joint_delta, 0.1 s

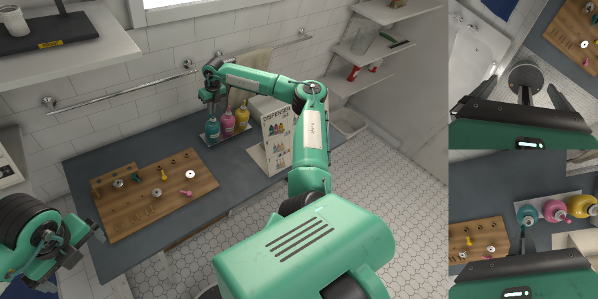R joints 113 69 -119 78 -81 84 -150, 592 -600 209, 0 0 -100, -40 -91 0, 7. L joints 111 38 -85 117 -67 99 -99, 454 121 371, 0 0 -100, 0 -100 0, 110. Torso joints 599. Base. Camera 149 98 957, 29 -56 -78, -84 -54 8

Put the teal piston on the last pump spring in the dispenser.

R499505498487497501483493 L499500500500499500500500 B500500500
